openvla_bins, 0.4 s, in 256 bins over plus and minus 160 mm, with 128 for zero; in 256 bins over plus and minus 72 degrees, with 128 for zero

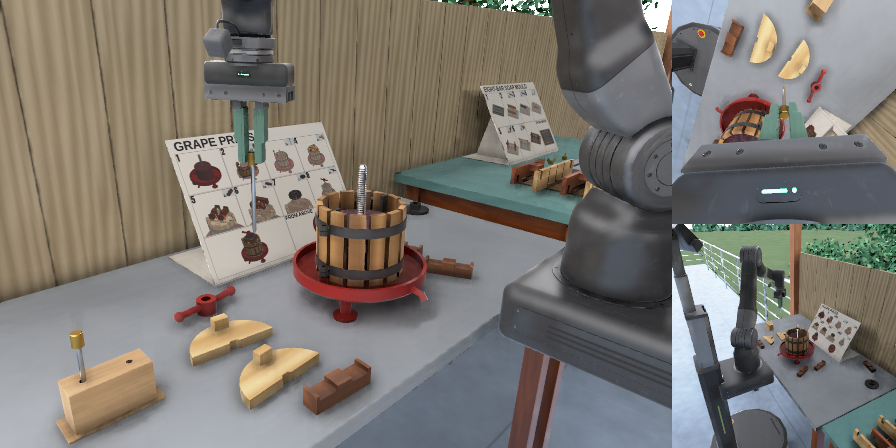R -117 -98 679, -3 94 34, -99 -8 14, 12. Base. Camera 440, 2 -94 -34

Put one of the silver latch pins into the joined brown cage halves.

182 94 176 127 171 143 0 128 128 128
